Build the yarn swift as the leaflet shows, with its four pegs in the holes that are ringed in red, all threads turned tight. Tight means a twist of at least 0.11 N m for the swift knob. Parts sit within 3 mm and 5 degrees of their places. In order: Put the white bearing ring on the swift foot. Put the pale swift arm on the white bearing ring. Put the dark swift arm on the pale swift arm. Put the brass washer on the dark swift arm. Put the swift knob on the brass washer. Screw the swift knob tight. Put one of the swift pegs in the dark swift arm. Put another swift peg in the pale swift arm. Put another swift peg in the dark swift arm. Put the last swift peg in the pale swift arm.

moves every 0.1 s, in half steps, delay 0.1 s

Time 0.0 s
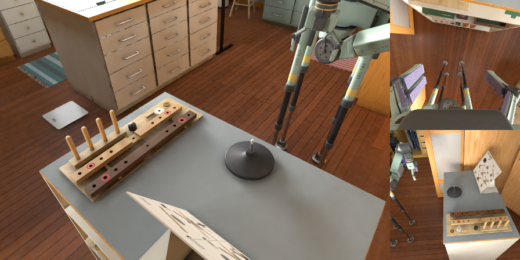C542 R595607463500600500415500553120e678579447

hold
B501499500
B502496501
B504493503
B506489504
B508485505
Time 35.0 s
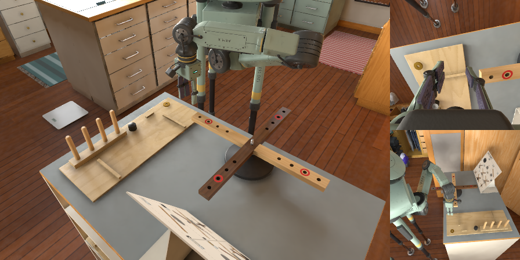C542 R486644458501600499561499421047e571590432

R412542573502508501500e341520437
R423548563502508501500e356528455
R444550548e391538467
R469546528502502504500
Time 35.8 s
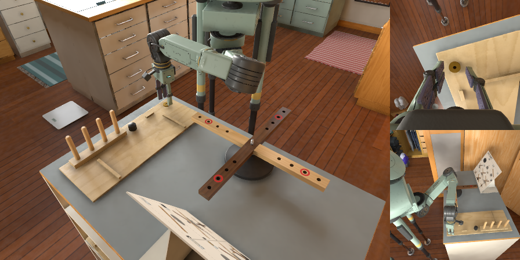C542 R464659477500600500556500417047e530597416

hold
R500500500500500500500
R500506500
R500514500
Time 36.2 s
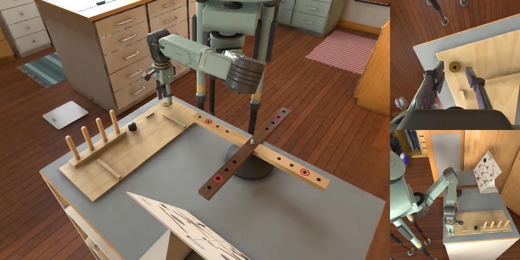C542 R463659477500600500555500417047e530597416

R500520500
R499518497
R501514498
R500506500
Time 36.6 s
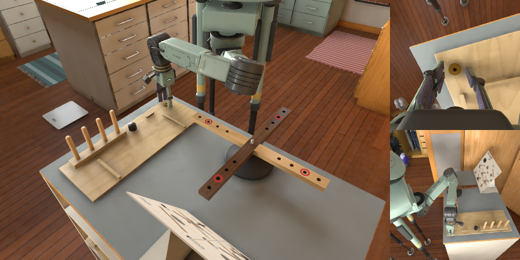C542 R463663477500600500555500417047e529599415

hold
hold
R500500500500500500473
hold
hold
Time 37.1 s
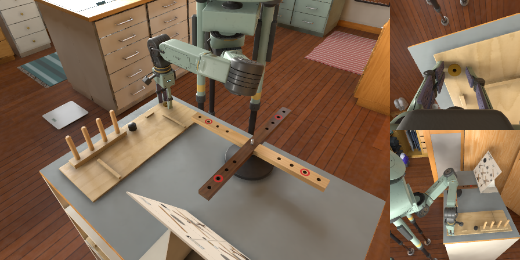C542 R463664477500600500555500417047e529599415

hold
hold
hold
hold
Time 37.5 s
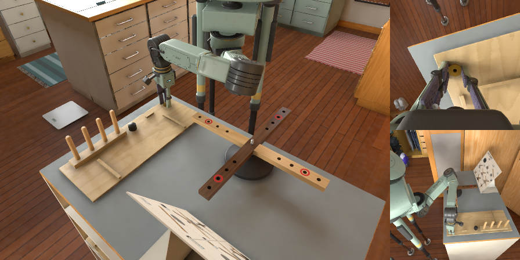C542 R463664477500600500555500417027e529599415

R500500500500500500492
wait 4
R502482497
R507462493
R525446475
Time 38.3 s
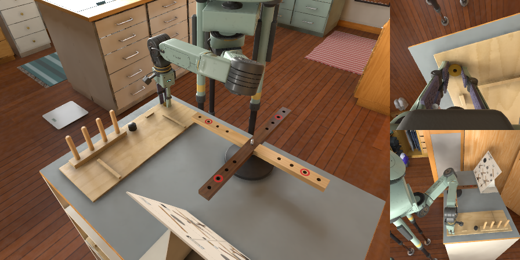C542 R464662477500600500555500417027e530598415

R542438455e578508506
R558442437e601526508
R570452426e613538516
R577460418e628516540
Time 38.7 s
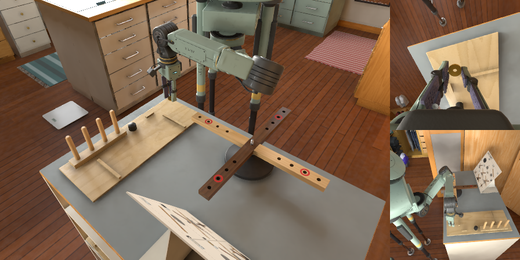C542 R472650468499600500555501417027e546600417

R578466417e633490562
R581470416e630480579
R582476414e614480585
R583480412e599482587
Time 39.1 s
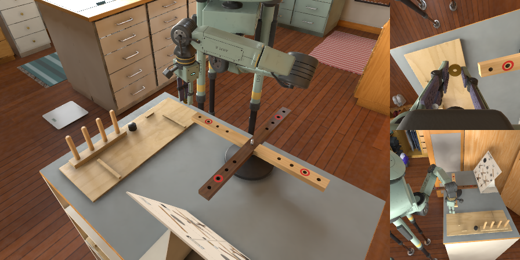C542 R489642450499600501555501417027e575602429

R582482414e579482585
R583484412e564490575
R580486413e548482570
R581486411e538490557
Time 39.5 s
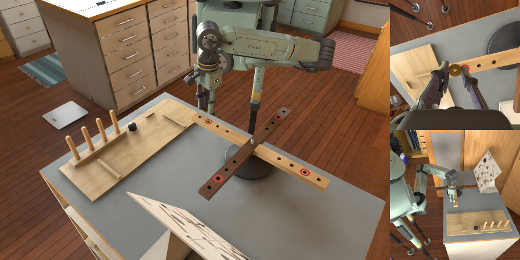C542 R507638432499600501555501417027e593599447

R583488412e526492545
R583494412e521490539
R579496415e514500523
R572504422
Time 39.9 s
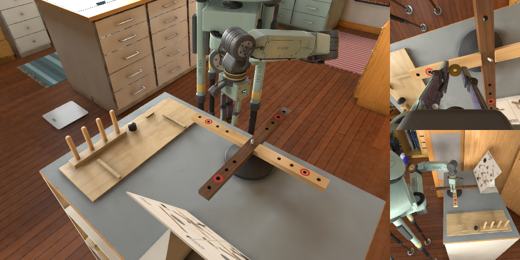C542 R522635415499600501555501417027e600597457

R562512435
R539520456e505498508
R518524478e500480514
R507516493e500482512
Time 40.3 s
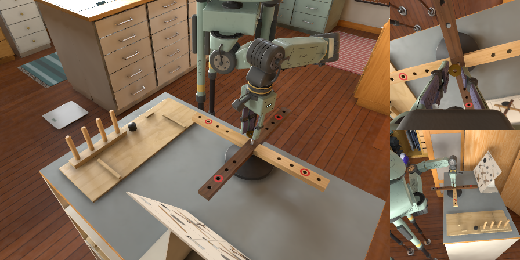C542 R537637399499600501555501417027e601599459

hold
hold
hold
hold
R500502500
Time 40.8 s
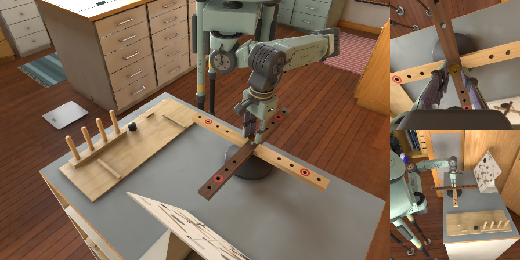C542 R538639398500600500555500417027e601597460

R500504500
R500508500
R500512500
R500512500
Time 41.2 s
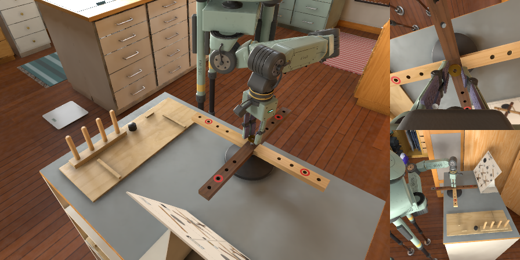C542 R538640398500600500555500417027e601597460

R500510500
R500510500
R500512500
R499512502
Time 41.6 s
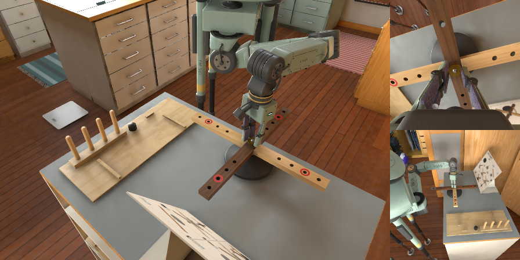C542 R538643398500600500555500417027e602598460

R499512502
R500508500
R501506498500500500515
R500504500
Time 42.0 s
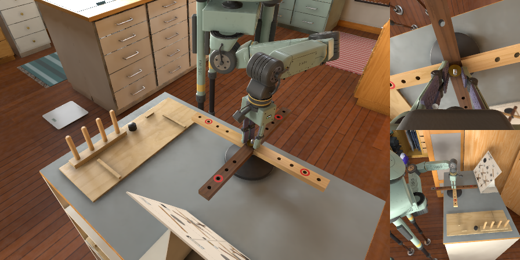C542 R538645398500600500555500417027e602599460

R500502500
hold
hold
hold
R497482501
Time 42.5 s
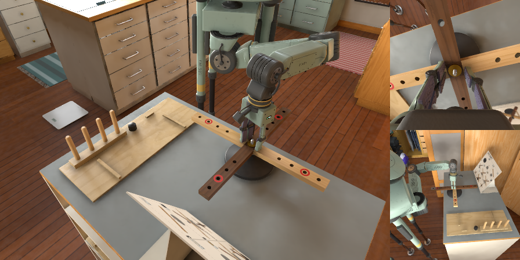C542 R538646398500600500555500417042e602600460

R491464504
R471456513
R447460521
R419472532
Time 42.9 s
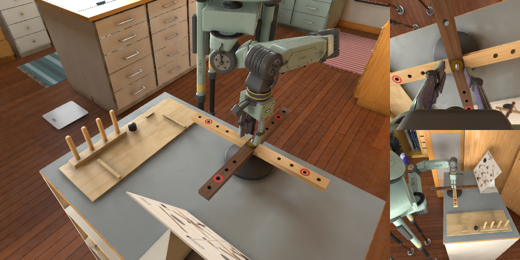C542 R535639399500600500555500417042e601596459

R397484540500500500504
R387496545
R387504545e449498438
R389510546e443506432
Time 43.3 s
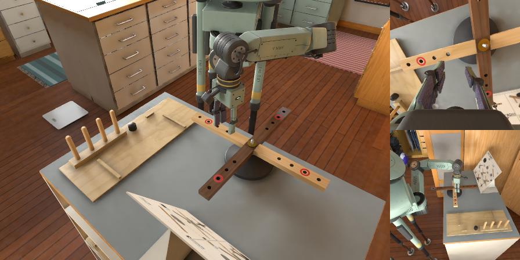C542 R514635408501600500555500417046e592589451

R387516545e432508427
R387518545e425510427
R388520543e417508432
R387520545e407518430
